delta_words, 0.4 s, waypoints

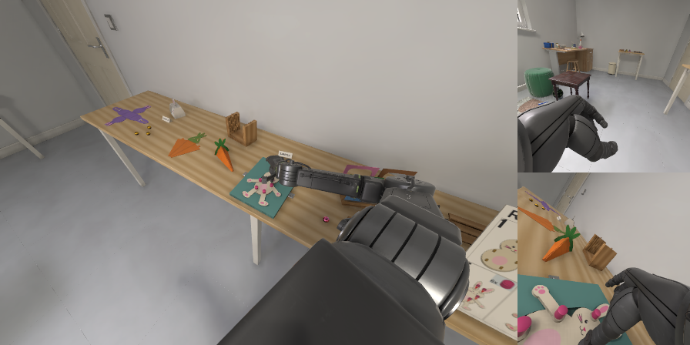R 47 543 538, -14 93 34, -18 -36 91, 60, tips 13 -10 103, 13 89 104, 6 36 62, -8 34 56, -18 33 50. L -538 588 -104, -4 71 70, 100 1 4, 14, tips 12 -20 105, 13 -58 105, 6 -37 62, -8 -34 55, -18 -33 50. Base. Head -40 46. Camera 607, 0 72 69, 100 0 0

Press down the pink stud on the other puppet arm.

R left 4 down 14 near 7 tipaway 0 open 1t500500500i500500500m500501499r500500499l500500500 L down 1 near 1 close 1t500500500i500501500m500500499r500500500l500500500 E500500
